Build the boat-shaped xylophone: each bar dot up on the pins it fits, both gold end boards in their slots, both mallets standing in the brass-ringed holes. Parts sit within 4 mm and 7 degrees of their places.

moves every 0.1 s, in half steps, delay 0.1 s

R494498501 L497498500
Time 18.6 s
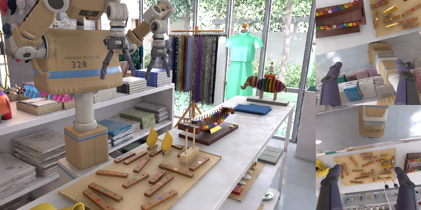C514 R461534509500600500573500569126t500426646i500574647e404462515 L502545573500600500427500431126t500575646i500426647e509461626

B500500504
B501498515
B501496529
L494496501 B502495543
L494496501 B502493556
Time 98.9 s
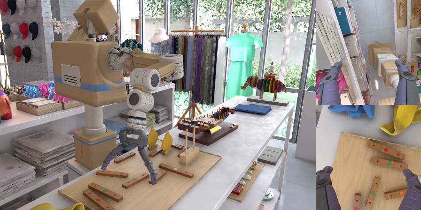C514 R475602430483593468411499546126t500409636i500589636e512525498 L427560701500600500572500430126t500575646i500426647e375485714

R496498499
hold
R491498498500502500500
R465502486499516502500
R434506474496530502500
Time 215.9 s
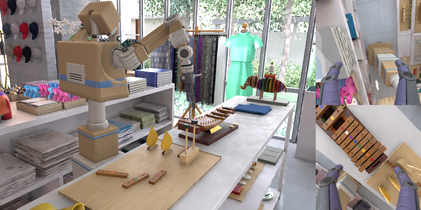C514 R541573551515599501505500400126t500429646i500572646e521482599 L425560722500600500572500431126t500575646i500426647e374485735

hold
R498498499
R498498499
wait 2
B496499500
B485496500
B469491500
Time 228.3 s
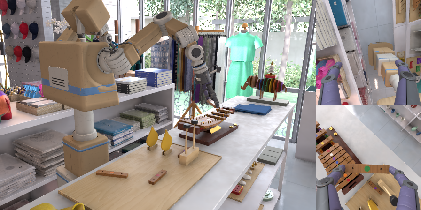C514 R562567530540592506515500401104t500436647i500557646e508482566 L418560680500600500572500431126t500575646i500426647e366485692

R532510599501468498500
R534516603501468498500
R535522599501468498500e499524523
R535528599500468500500
R533532595501470498500
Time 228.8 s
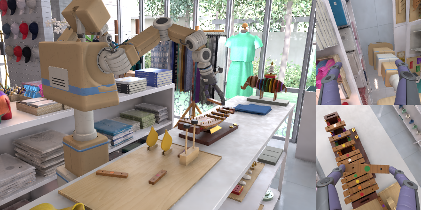C514 R572572557536592516542500409104t500436647i500557646e506488575 L418560680500600500572500431126t500575646i500426647e366485692

R532536594501470498500
R534538593501470498500
R534540593501470498500
R533540592501470498500
R529542584501474498500
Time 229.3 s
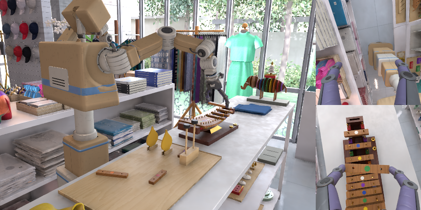C514 R580581580531592524563499422104t500436647i500557646e510498577 L418560680500600500572500431126t500575646i500426647e366485692

R526544569501478498500
R517540545503484497500
R508532522503492497500
R502518507
hold
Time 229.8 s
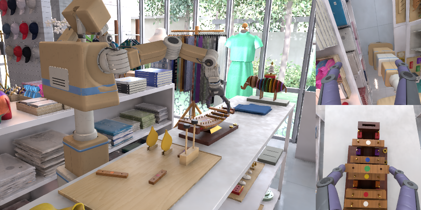C514 R586593596527592530576499434104t500436647i500557646e516510575 L418560680500600500572500431126t500575646i500426647e366485692

hold
hold
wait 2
R495500496
R494504492
R492504494
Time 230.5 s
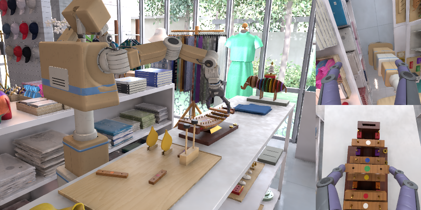C514 R586594596527591530575499434104t500436647i500557646e516511575 L418560680500600500572500431126t500575646i500426647e366485692

R495504496
R496504499
R497504500
R498502499
R497504497
